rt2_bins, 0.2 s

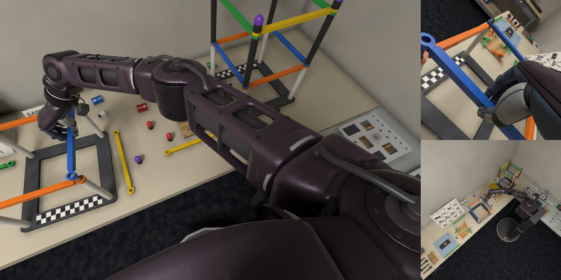R 519 209 987, 0 0 -100, -8 100 0, 9, tips 13 28 104, 17 50 106, 3 49 106, -11 46 102, -22 46 90. Base. Head -23 60. Camera 113 -26 1462, 45 -19 -87, -39 -92 0

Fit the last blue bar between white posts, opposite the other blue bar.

0 128 128 128 128 128 130 255 128 128 128 128 128 128 128 128 128 128 128 128 128 128 128 128 128 128 128 128
